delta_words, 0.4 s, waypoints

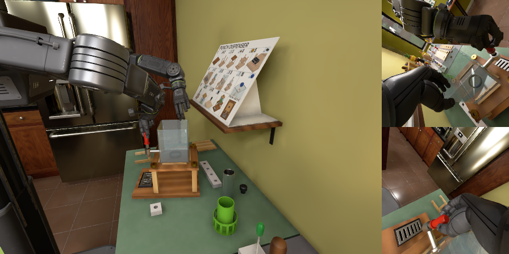R -193 305 716, 1 100 0, -50 1 86, 14, tips 12 25 104, 20 52 105, 6 52 105, -8 36 47, -18 35 43. L -44 245 774, 21 98 0, 0 0 100, 23, tips 13 -22 104, 20 -57 106, 5 -57 106, -8 -34 55, -18 -33 50. Base. Camera 549, -1 36 93, 100 2 0

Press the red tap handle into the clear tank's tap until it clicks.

R down 17 away 1 tipaway 0 close 14t501514496i499494498m499492497r500499500l500500500 L down 21 near 1 tipaway 0 open 1t500500500r500500500l500500500 B500500500
